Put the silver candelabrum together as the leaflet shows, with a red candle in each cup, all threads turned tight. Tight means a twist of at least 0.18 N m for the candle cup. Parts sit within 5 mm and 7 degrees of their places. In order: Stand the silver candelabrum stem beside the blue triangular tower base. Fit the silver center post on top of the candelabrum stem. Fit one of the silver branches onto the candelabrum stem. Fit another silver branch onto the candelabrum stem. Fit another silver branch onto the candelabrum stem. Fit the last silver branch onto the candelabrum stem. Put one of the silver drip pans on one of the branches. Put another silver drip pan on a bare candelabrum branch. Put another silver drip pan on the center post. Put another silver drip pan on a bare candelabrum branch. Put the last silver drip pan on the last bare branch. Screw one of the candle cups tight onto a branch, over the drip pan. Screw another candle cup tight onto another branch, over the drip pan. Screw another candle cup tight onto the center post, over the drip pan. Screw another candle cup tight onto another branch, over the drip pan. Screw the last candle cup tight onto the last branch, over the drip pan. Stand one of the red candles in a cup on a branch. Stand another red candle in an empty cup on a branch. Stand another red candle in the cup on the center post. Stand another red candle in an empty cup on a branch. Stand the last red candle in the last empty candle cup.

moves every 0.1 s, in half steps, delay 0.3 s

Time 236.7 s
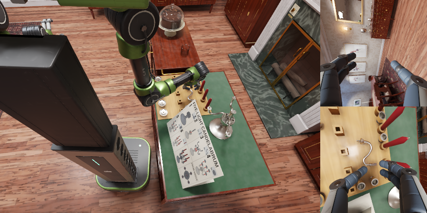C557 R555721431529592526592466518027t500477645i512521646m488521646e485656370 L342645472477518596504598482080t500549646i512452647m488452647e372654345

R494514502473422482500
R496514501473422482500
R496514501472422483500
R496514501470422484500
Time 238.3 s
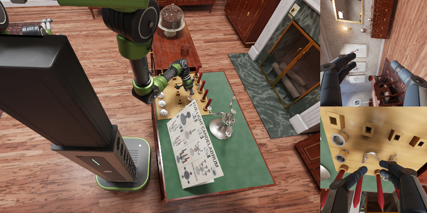C557 R552732432527595513445504584027t500477645i512521646m488521646e481656371 L342646472477518596504598482080t500549646i512452647m488452647e372654345

R496520501475420488500
R494522499473422489500
R498524501472426494500
R500526500469434501500
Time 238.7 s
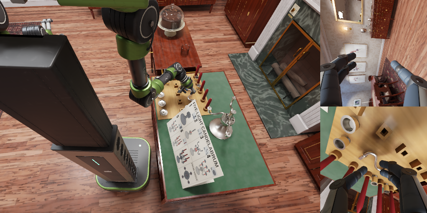C557 R552735432529595511415520549027t500477645i512521646m488521646e478656366 L342646472477518596504598482080t500549646i512452647m488452647e372654345

R506530501469454508500
R507530500472472512500
R506522501482488509500
hold
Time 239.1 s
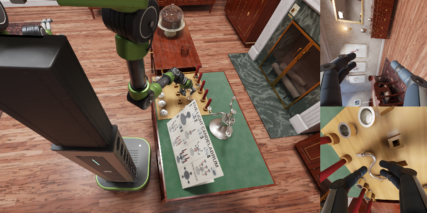C557 R552740433526597505404525510027t500477645i512521646m488521646e478656365 L342645472477518596504598482080t500549646i512452647m488452647e372654345

hold
R501500497498500501500
hold
hold
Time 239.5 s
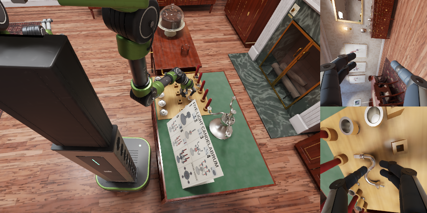C557 R552743433522598498402522503027t500477645i512521646m488521646e480656369 L342646472477518596504598482080t500549646i512452647m488452647e372654345

hold
R503512498499500503500
R506524498496500505500
R508532497
R508532497
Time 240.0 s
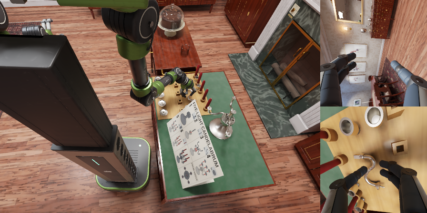C557 R553743433521598498402521503027t500477645i512521646m488521646e480656369 L342646472477518596504598482080t500549646i512452647m488452647e372654345

R507530496
R505524497t500504500i500497500m500497500
R502518496t500505500i500496500m500496500
R501512497t500505500i500496500m500496500
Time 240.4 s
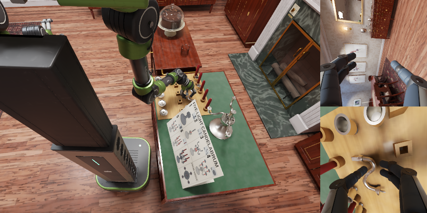C557 R554748433519598496402519503027t500477645i512521646m488521646e483656373 L342646472477518596504598482080t500549646i512452647m488452647e372654345

Rt500505500i500496500m500496500
Rt500505500i500496500m500496500
Rt500505500i500496500m500496500
Rt500505500i500496500m500496500
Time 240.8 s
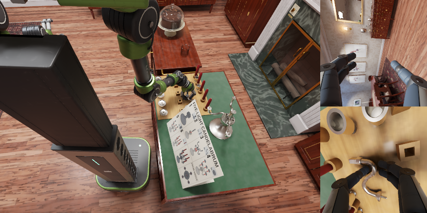C557 R554751432519598496402519503019t500482645i512518646m488518646e484655375 L342645472477518596504598482080t500549646i512452647m488452647e372654345

Rt500505500i500496500m500496500
Rt500499500i500496500m500501500
Ri500498500
Rt500509496i500495498m500493498
